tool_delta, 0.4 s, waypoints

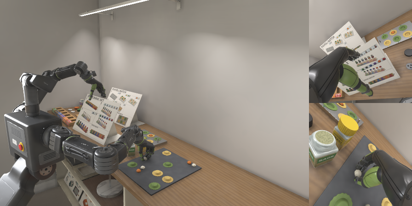R -37 621 1129, 1 100 1, 70 -1 72, 17, tips 15 30 125, 24 62 126, 6 62 126, -10 40 66, -21 39 59. L -367 327 1380, 0 100 0, -60 0 -80, 96, tips 15 12 123, 21 -106 124, 4 -106 125, -13 -107 122, -28 -104 102. Base. Camera 645, 1 25 97, 100 -3 0

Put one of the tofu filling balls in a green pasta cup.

R500500500501500500498t500502498i500499498m500500498r500501498l500501498 L500499500500500500500 B500500500
